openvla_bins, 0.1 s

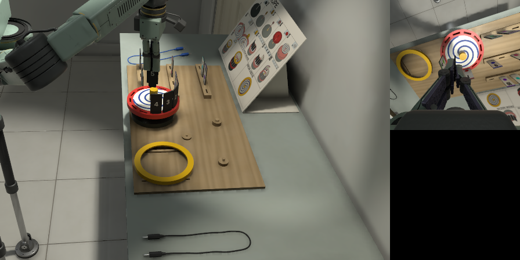R -117 -180 1229, -8 79 61, 14 -60 79, 2. Base. Camera 826, 9 -78 -61

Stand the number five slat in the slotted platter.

124 133 122 128 138 135 0 128 128 128
